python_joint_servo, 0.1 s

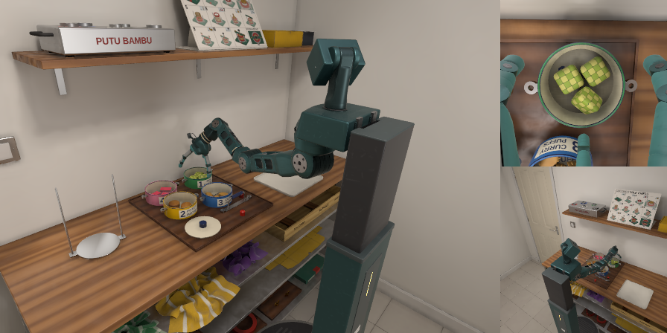R joints 12 63 52 39 -84 108, 744 -66 113, 30 -5 -95, -48 -87 -11, 148, tips 0 -84 152, 73 42 153, -73 42 153. Torso joints 591. Base. Camera -376 801 760, 61 -68 -42, -73 -68 4
arm.servo_j([0.205, 1.091, 0.905, 0.678, -1.460, 1.886])
arm.gripper.move(0.148)
arm.move_thumb(0.000, -0.084, 0.152)
arm.move_index(0.073, 0.042, 0.153)
arm.move_middle(-0.073, 0.042, 0.153)
torso.move(0.591)
base.move(0.000, 0.000, 0.000)

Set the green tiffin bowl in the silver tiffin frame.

arm.servo_j([0.204, 1.087, 0.897, 0.677, -1.449, 1.881])
arm.move_thumb(0.000, -0.084, 0.153)
